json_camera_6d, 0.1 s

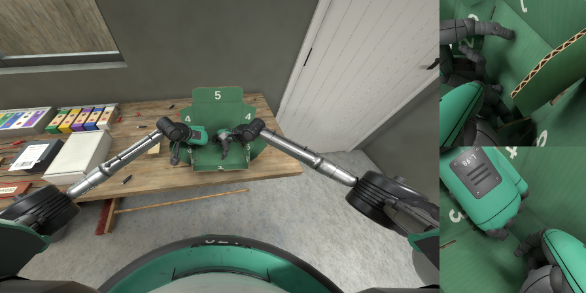R -5 15 646, -26 71 66, -48 -69 54, 50, tips 17 4 125, 13 94 125, 6 44 74, -10 40 66, -21 39 60. L -103 -15 668, -23 13 96, -97 -1 -24, 0, tips 17 -35 106, 20 -49 106, 7 -46 63, -10 -43 56, -22 -42 51. Base. Head 1 50. Camera 533, 0 -62 -79
{"right": {"position": [-0.005, 0.015, 0.646], "rotation": [-0.834, 0.174, -0.523, -0.484, -0.685, 0.544], "gripper": 0.050, "thumb": [0.017, 0.004, 0.125], "index": [0.013, 0.094, 0.125], "middle": [0.006, 0.044, 0.074], "ring": [-0.010, 0.040, 0.066], "little": [-0.021, 0.039, 0.060]}, "left": {"position": [-0.103, -0.015, 0.668], "rotation": [0.018, 0.992, -0.126, -0.972, -0.012, -0.235], "gripper": 0.000, "thumb": [0.017, -0.035, 0.106], "index": [0.020, -0.049, 0.106], "middle": [0.007, -0.046, 0.063], "ring": [-0.010, -0.043, 0.056], "little": [-0.022, -0.042, 0.051]}, "base": [0.000, 0.000, 0.000], "head": [0.016, 0.866]}

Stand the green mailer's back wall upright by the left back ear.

{"right": {"position": [-0.004, 0.000, 0.630], "rotation": [-0.842, 0.167, -0.513, -0.472, -0.688, 0.551], "gripper": 0.039, "thumb": [0.015, 0.013, 0.124], "index": [0.012, 0.091, 0.125], "middle": [0.006, 0.044, 0.074], "ring": [-0.010, 0.040, 0.066], "little": [-0.021, 0.039, 0.060]}, "left": {"position": [-0.105, -0.011, 0.681], "rotation": [0.016, 0.990, -0.142, -0.971, -0.019, -0.237], "gripper": 0.000, "thumb": [0.020, -0.056, 0.094], "index": [0.024, -0.035, 0.095], "middle": [0.007, -0.045, 0.063], "ring": [-0.010, -0.043, 0.056], "little": [-0.021, -0.042, 0.051]}, "base": [0.000, 0.000, 0.000], "head": [0.017, 0.864]}
